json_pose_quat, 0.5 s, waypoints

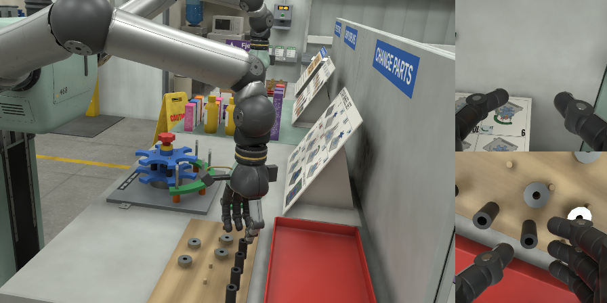R 641 -292 73, -1 1 -100, -52 86 1, 30, tips 0 -25 145, 23 23 147, 0 23 147, -23 23 147. L 589 326 215, 0 -1 -100, 0 100 -1, 41, tips 0 30 145, 23 -102 129, 0 -28 146, -23 -100 131. Base. Camera 704 -1021 495, -13 93 -34, 98 16 6
{"right": {"position": [0.641, -0.292, 0.073], "rotation": [0.004, 0.268, -0.963, -0.004], "gripper": 0.030, "thumb": [0.000, -0.025, 0.145], "index": [0.023, 0.023, 0.147], "middle": [0.000, 0.023, 0.147], "ring": [-0.023, 0.023, 0.147]}, "left": {"position": [0.589, 0.326, 0.215], "rotation": [0.000, 0.001, -1.000, 0.005], "gripper": 0.041, "thumb": [0.000, 0.030, 0.145], "index": [0.023, -0.102, 0.129], "middle": [0.000, -0.028, 0.146], "ring": [-0.023, -0.100, 0.131]}, "base": [0.000, 0.000, 0.000]}

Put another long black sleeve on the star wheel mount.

{"right": {"position": [0.644, -0.294, 0.054], "thumb": [0.000, -0.025, 0.144], "index": [0.023, 0.024, 0.146], "ring": [-0.023, 0.024, 0.146]}, "left": {"rotation": [0.004, 0.000, -1.000, 0.001], "index": [0.023, -0.102, 0.130], "ring": [-0.023, -0.104, 0.128]}}
